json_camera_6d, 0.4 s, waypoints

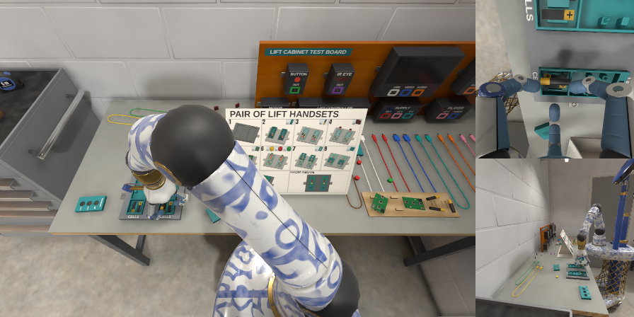R -227 151 744, 0 60 80, 47 -71 52, 44, tips 0 -32 133, 27 17 133, -22 13 130. Base. Camera 727, 0 -58 -82
{"arm": {"position": [-0.227, 0.151, 0.744], "rotation": [-0.880, -0.380, 0.284, 0.475, -0.707, 0.524], "gripper": 0.044, "thumb": [0.000, -0.032, 0.133], "index": [0.027, 0.017, 0.133], "middle": [-0.022, 0.013, 0.130]}, "base": [0.000, 0.000, 0.000]}

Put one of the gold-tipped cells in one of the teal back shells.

{"arm": {"position": [-0.227, 0.156, 0.749], "rotation": [-0.875, -0.388, 0.289, 0.484, -0.703, 0.521], "gripper": 0.029, "thumb": [0.000, -0.028, 0.132], "index": [0.023, 0.011, 0.131], "middle": [-0.022, 0.012, 0.130]}, "base": [0.000, 0.000, 0.000]}
